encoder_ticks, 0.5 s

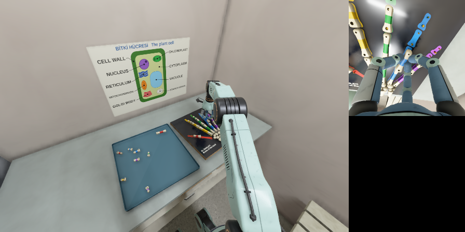R joints 37 53 45 6 73 63, 519 -409 54, -1 -2 -100, -20 -98 2, 10, tips 0 -16 146, 9 7 145, -9 7 145. Torso joints 165. Base. Camera 52 165 646, 65 -41 -64, -53 -85 0
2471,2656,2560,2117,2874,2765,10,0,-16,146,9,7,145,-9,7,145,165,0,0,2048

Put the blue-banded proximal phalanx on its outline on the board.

2470,2669,2559,2117,2861,2764,0,0,-10,144,7,4,143,-6,4,143,165,0,0,2048
